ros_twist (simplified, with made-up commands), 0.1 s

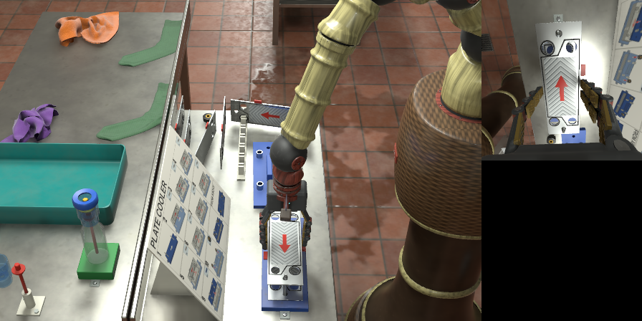R 490 325 941, 0 -1 -100, 100 6 0, 83. Base. Camera 467 1456 2160, 9 -76 -65, -99 -10 -1

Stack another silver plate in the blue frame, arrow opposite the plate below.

twist: {linear: {x: -0.002, y: -0.004, z: -0.120}, angular: {x: 0.00, y: 0.00, z: 0.00}}
gripper: {position: 0.073}
cmd_vel: {linear: {x: 0.000, y: 0.000}, angular: {z: 0.00}}
